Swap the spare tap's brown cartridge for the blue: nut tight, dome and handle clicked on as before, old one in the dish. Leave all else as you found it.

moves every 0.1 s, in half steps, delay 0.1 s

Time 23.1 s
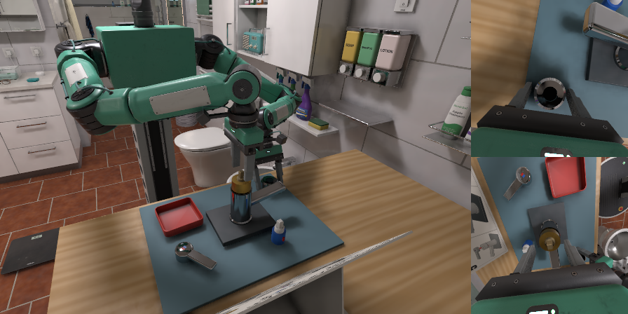C529 R504592384500600500458500591059e414558401 L529632423518591462409500458074e557592529

R496538501
R496532501 L496494501
R496522501 L495486507
R496512501499500498480 L492472512
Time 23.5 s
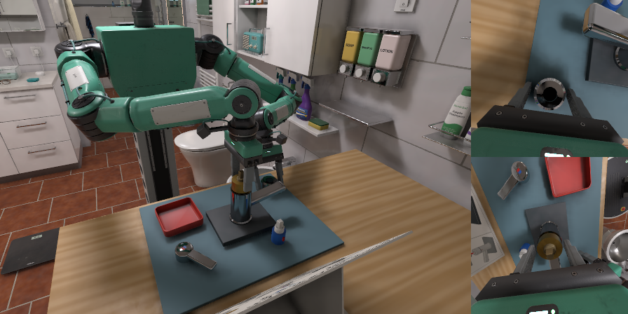C529 R504599384500600500458500591059e414561401 L529632423518591462409500458074e557592528

L489452521
L486440526
L487448522
L489464515
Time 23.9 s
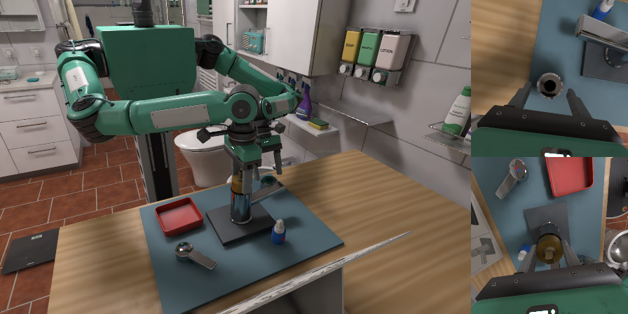C529 R504601384500600500458500591049e413562401 L528623427518590461409500458074e559589530

L494482508
hold
hold
hold
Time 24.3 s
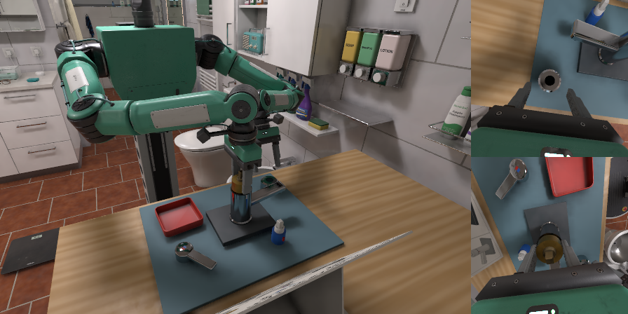C529 R504601384500600500458500591049e413562401 L527618429518591462409500458074e560588530

hold
hold
hold
L494496500
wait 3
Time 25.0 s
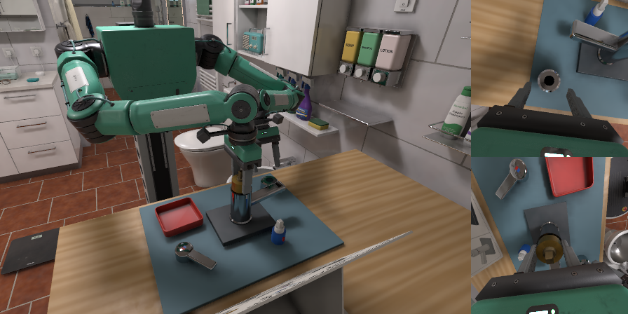C529 R504601384500600500458500591049e413562401 L526618429518591462409500458074e560588529

R497498500500456500500 L496488501500500500497
R497498500500414500500 L494472500
R497498500500396500500 L494452500503502500487
R496498501500396500500 L492434499503502500474
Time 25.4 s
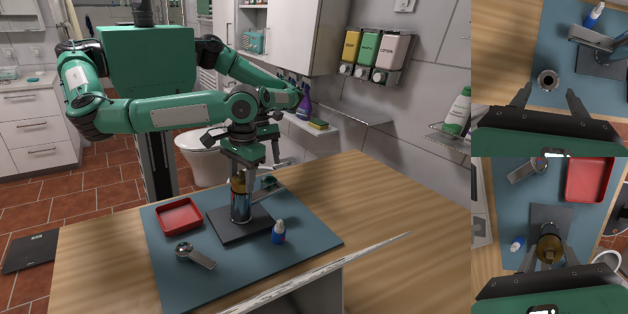C529 R504601384500600500425500567049e413561400 L526614429518591462409500458061e560587529

R496498501500396500500 L487424498504502502500
R496498501500396500500 L485422498504504502495
R496498501500396500500 L485422498
R496498501500396500500 L485428498503502500500
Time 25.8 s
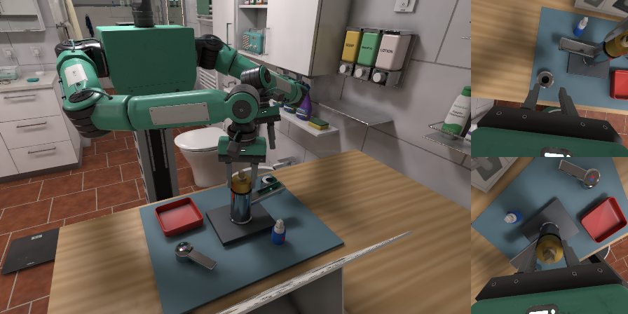C529 R504601384500600500401500485049e412558399 L524596428516592464408500460040e561580521

R496498501500396500500 L487446498e502472472
R496498501500394500500 L492464499503502500500e505472485
R496498501500396500500e503500503 L496482501
R496498501500396500500
